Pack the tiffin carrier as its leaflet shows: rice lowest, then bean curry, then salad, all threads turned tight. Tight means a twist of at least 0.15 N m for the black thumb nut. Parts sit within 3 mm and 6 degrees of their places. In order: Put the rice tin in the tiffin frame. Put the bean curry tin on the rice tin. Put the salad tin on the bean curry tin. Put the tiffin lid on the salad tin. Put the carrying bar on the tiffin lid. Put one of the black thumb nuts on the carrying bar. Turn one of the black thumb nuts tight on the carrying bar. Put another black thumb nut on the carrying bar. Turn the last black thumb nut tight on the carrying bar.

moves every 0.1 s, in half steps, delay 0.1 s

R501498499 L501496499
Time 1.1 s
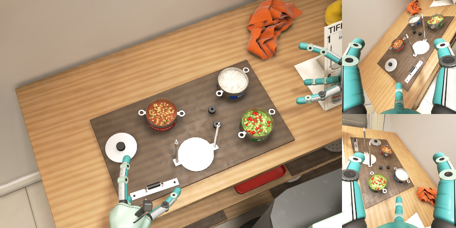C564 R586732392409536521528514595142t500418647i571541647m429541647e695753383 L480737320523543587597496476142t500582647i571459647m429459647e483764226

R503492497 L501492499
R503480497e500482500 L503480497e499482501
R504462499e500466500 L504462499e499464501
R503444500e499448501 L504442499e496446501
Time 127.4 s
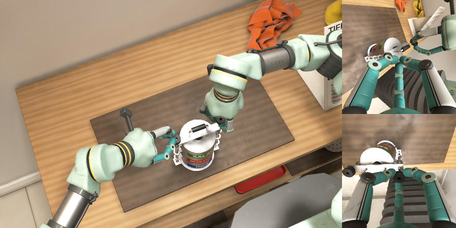C564 R530747368500600500598500480019t500483647i515509647m484509646e596701387 L496738352565557549546418534003t500510646i508495647m492495647e435707256

hold
hold
R503498497
hold
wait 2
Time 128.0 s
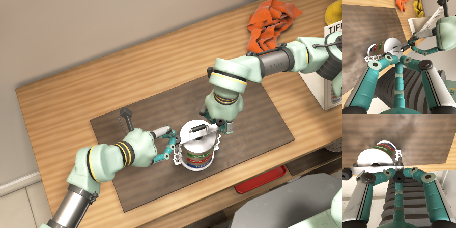C564 R530748367500600500598500480019t500483647i515509647m484509646e597702387 L496738352565557549546418534003t500510646i508495647m492495647e435707256

R503502500
R503506500
R503510500
R504498499
hold
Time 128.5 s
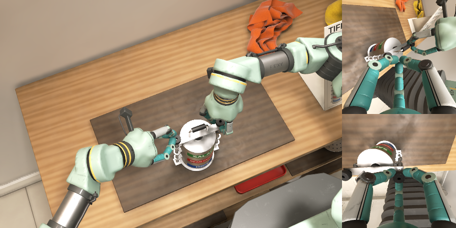C564 R530749367500600500598500480019t500483647i515509647m484509646e597703387 L496738352565557550546418534003t500510646i508495647m492495647e435707256

hold
hold
hold
hold
R501482499
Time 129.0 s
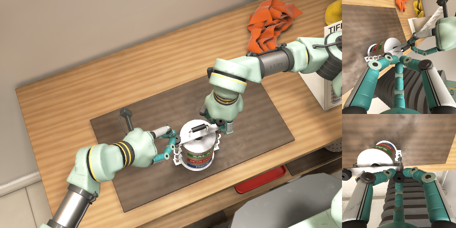C564 R530749368500600500598500480019t500483647i515509647m484509646e597702387 L496738352565557549546418534003t500510646i508495647m492495647e435707256

R501468499
R501458499
R503460497
R503472497
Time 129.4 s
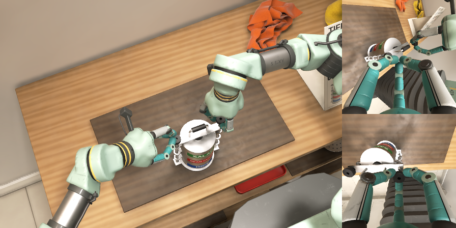C564 R530744368500600500598500480019t500483647i515509647m484509646e596698387 L496738352565557549546418534003t500510646i508495647m492495647e435707256

R503484497
hold
R504496499
hold
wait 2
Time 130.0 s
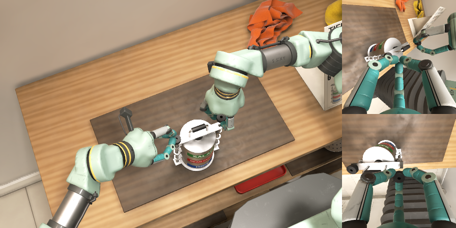C564 R530742367500600500598500480019t500483647i515509647m484509646e596697386 L496738352565557549546418534003t500510646i508495647m492495647e435707256

R504512499i492495496m508495496
R504526499
R504536499
R503532500
R503520497
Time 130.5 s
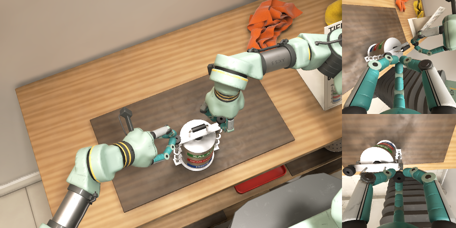C564 R530746367500600500598500480019t500483647i515509647m484509646e597701387 L496738352565557549546418534003t500510646i508495647m492495647e435707256

R503508497
R503500497
hold
R504498499500498500500
hold
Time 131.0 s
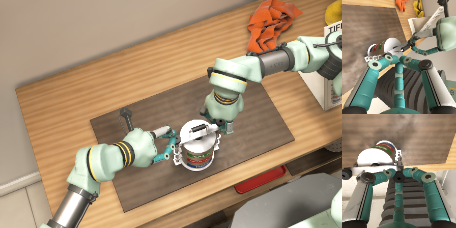C564 R530748367500600500598500480019t500483647i515509647m484509646e597702387 L496738352565557549546418534003t500510646i508495647m492495647e435707256

hold
R501498499
R501500499
R501504499
R503508500
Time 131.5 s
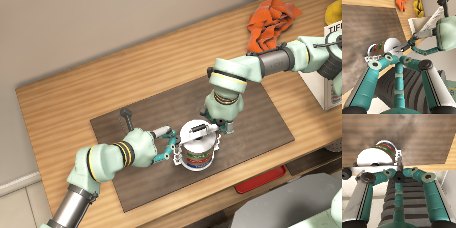C564 R530749367500600500598500481019t500483647i515509647m484509646e597702387 L496738352565557550546418534003t500510646i508495647m492495647e435707256

R503510500
R504498499
hold
hold
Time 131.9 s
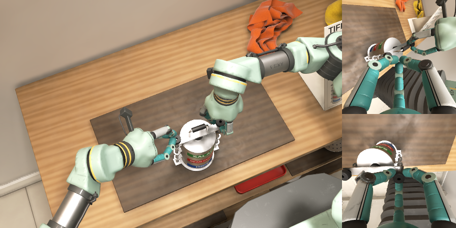C564 R530749367500600500598500481019t500483647i515509646m484509646e597702387 L496738352565557550546418534003t500510646i508495647m492495647e435707256

hold
hold
hold
R503482500
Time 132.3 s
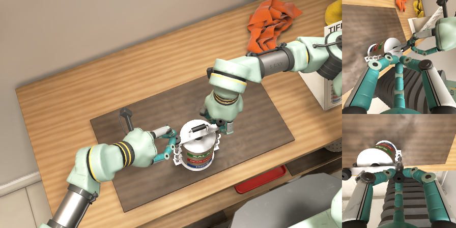C564 R530749367500600500598500481019t500483647i515509646m484509646e597702387 L496738352565557549546418534003t500510646i508495647m492495647e435707256

R503468500
R503458500
R503460497
R503472497
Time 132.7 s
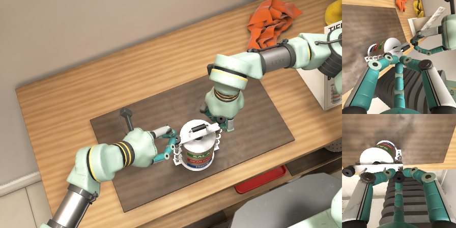C564 R530743368500600500598500481019t500483647i515509646m484509646e597698387 L496738352565557550546418534003t500510646i508495647m492495647e435707256

hold
hold
hold
R503510500
R501522501
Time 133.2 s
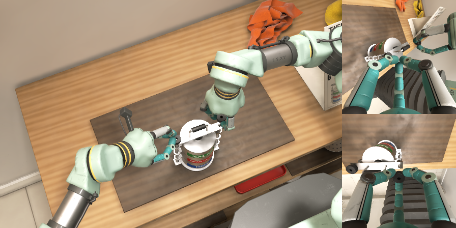C564 R530742368500600500598500481019t500483647i515509646m484509646e597696386 L496738352565557550546418534003t500510646i508495647m492495647e435707256

R504532502501502499500
R503530500
R503518500
R501508499
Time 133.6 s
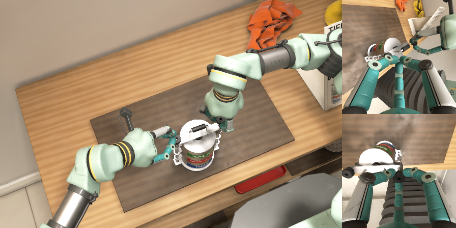C564 R530747368501600500598500480019t500483647i515509646m484509646e596700387 L496738352565557549546418534003t500510646i508495647m492495647e435707256

hold
hold
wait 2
R504500499
R504504499
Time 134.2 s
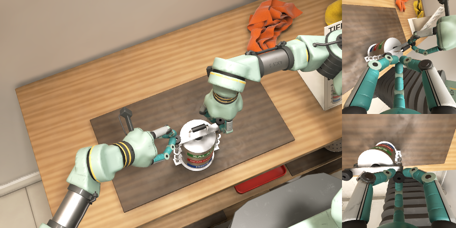C564 R530748368501600500598500480019t500483647i515509646m484509646e596700387 L496738352565557549546418534003t500510646i508495647m492495647e435707256

R504508499
R503510497
R503510497
R503510497
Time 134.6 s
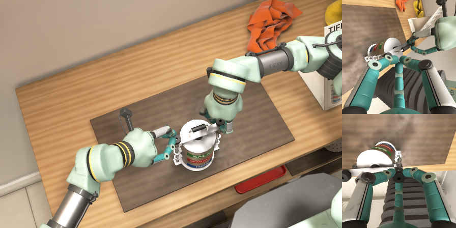C564 R530750368500600500598500480019t500483647i515509646m484509646e597702387 L496738352565557550546418534003t500510646i508495647m492495647e435707256

hold
hold
R504498499
hold
hold
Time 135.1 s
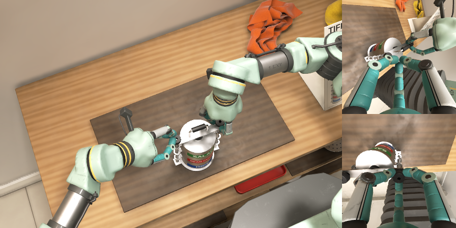C564 R530750368500600500598500480019t500483647i515509646m484509646e597702387 L496738352565557550546418534003t500510646i508495647m492495647e435707256

Ri492497496m508495496
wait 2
R503498497500532500500
R503498497500566500500
R503498497501592501500
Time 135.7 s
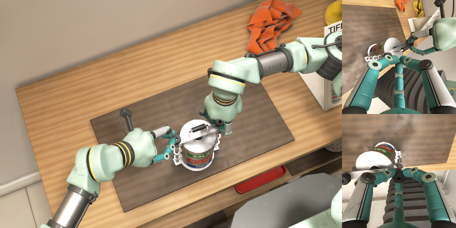C564 R530750368501600500591500459019t500483647i515509646m484509646e596703387 L496738352565557549546418534003t500510646i508495647m492495647e435707256

R504498499501600501500
R504498499501600501500
R503500497500596500500
R503500497500568500500
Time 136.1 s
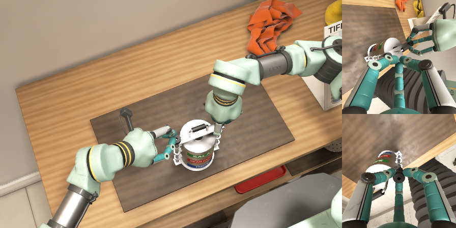C564 R530750368500600501559500419019t500483647i515509646m484509646e596707387 L496738352565557549546418534003t500510646i508495647m492495647e435707256

hold
hold
hold
hold
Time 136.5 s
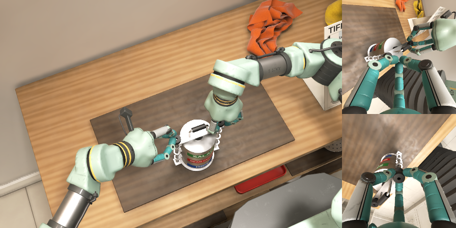C564 R530750368500600501546500411019t500483647i515509646m484509646e596708386 L496738352565557549546418534003t500510646i508495647m492495647e435707256

R501498499500500500500t500503499i496498499m504497499 L510510504
Rt500501500i499500500m500500501 L517524512500502500500
Rt500498500i501501500m499501500 L522538518
Rt500497500i502501500m498501500 L522542520500502500500
Rt500496499i503502499m497502499 L518538513
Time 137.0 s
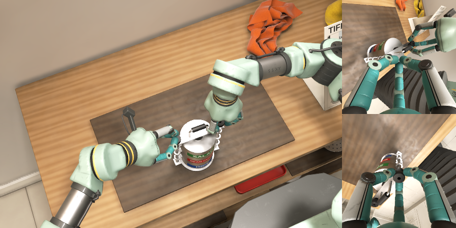C564 R530750368500600501545500411022t500482647i517510647m483510646e595708386 L498742354566557549546418534003t500510646i508495647m492495647e435709260

Rm497502500 L511528506
R504492499500490500500t500498500m499500500 L506520500
R504486496500480500500t500498500i501501500 L504514499
R504480499499468501500m500499500
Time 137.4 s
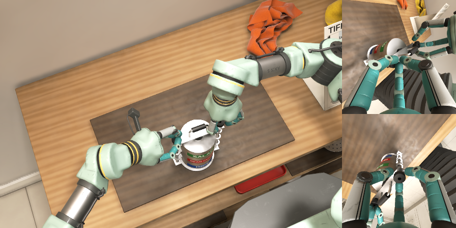C564 R530750368501600501550500413028t500478647i519511646m481511646e595707386 L500748356566557549546418534002t500510646i508497647m492497646e435711261

R503478497499464501500m499500500 L504506499i500498500
R503478500499462501500t500499500 Li500497500m500497501
R503478500500462500500 Li500496500
R503478500500466500500i501500500 Lt500499500m499495501
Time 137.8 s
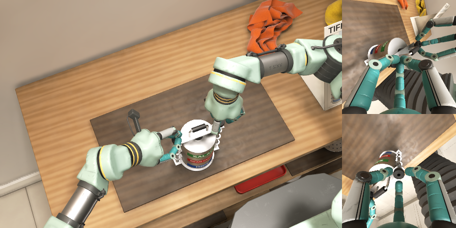C564 R530747368500600500567500426030t500477646i519512646m480511646e596703387 L500748356566557549546418534002t500510647i508498646m492498646e435711261

R503480497500472500500 Li500495501
R503488497500482500500 Li500494501m499494502
Lm499494502
Li500493502m499493502
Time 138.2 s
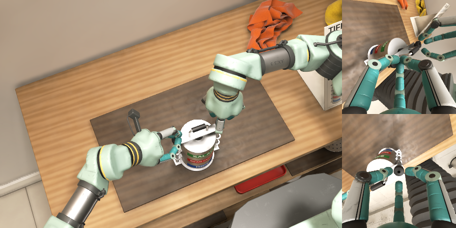C564 R530744367500600500576500435031t500476646i520512646m480511646e596700386 L500748356566557549546418534002t500510647i508498646m492498646e436711261

hold
Li500493502m499493502
Rt500504500i498499500m503499500 Li500493502m499493503
R503500500t500505500i497498500m504498500 Li500492502m499492503
R503504500499492501500
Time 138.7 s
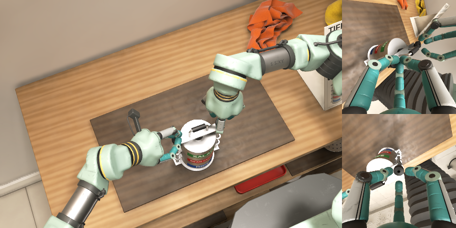C564 R530744367500600500576500436026t500480646i519511646m482511646e596700386 L500748356566557549546418533002t500510647i508497646m492497646e436711261

R503504500499458501500t500505500i497498500m504498500 Li500492502
R503502500500418500500t500505500i497498500m504498500 Li500492502m498491502
R503498500500388500500t500505500i497498500m504498500 Li500491502
R503498500500378500500t500505500i497498500m504498500
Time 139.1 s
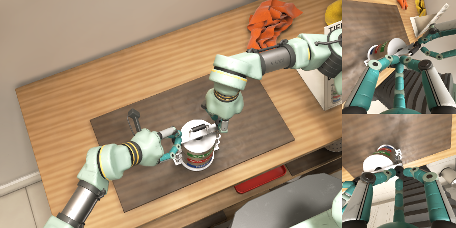C564 R530745368500600500597500478015t500486646i515508646m487508646e597697387 L500748356566557549546418533002t500510647i508496646m492496646e436711261

R503496500499374501500t500505500i497498500m504498500 Lm498491502
R501496499499374501500i496498500m504498500e500474497
R501496499499374501500m504498500 Li501491502m499491502
R501498499500374500500i496498500 Lm499490502
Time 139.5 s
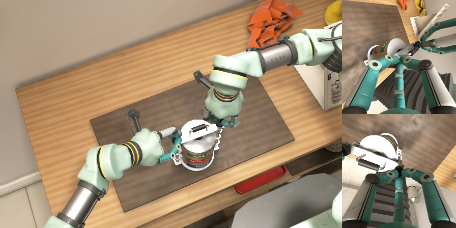C564 R530745368500600499587500550006t500490646i511506646m491506647e597692386 L500747356566557549546418533002t500510647i508496646m492496646e436711261

R501498499500374500500t500501500i499500500m501499500 Li501491502
R503498500500374500500t500504498i496498498m504497497
R503498500500374500500t500500501i498499500m500499500e499480496
R503498500500374500500t500502499i497498499m503498499
